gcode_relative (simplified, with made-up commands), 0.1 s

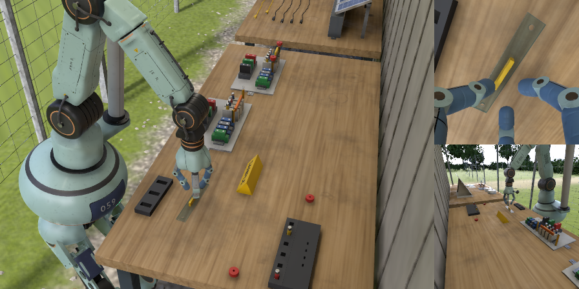R 328 70 59, 0 1 -100, 97 23 0, 30, tips 0 -23 146, 20 11 146, -20 11 146. Base. Camera 929 -682 935, -46 65 -60, 82 57 0

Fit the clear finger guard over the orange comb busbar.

G91 G1 X-0.1 Y-0.3 Z-0.6 A0.0 B0.0 C0.0 S29.8
